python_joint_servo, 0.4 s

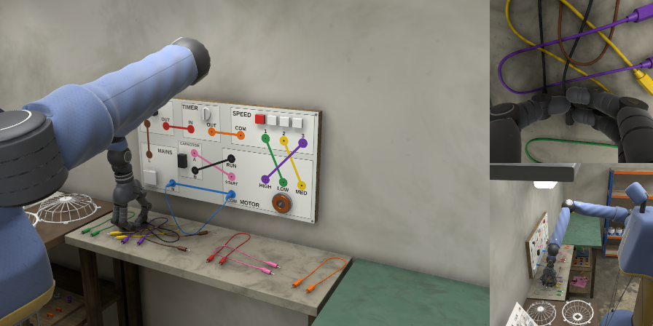R joints 103 -3 -124 90 -58 4 11, 753 170 823, 14 -4 -99, -98 14 -15, 0, tips 0 -13 158, 15 2 158, -15 13 158. Torso joints 699. Base. Camera -398 -933 1526, 83 48 -29, 50 -87 -1
arm.servo_j([1.796, -0.059, -2.168, 1.572, -1.006, 0.076, 0.195])
arm.gripper.move(0.000)
arm.move_thumb(0.000, -0.013, 0.158)
arm.move_index(0.015, 0.002, 0.158)
arm.move_middle(-0.015, 0.013, 0.158)
torso.move(0.699)
base.move(0.000, 0.000, 0.000)

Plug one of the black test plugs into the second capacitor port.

arm.servo_j([1.828, -0.046, -2.146, 1.595, -1.024, 0.100, 0.217])
arm.move_thumb(0.000, 0.010, 0.141)
arm.move_index(0.015, -0.014, 0.147)
arm.move_middle(-0.015, -0.008, 0.148)
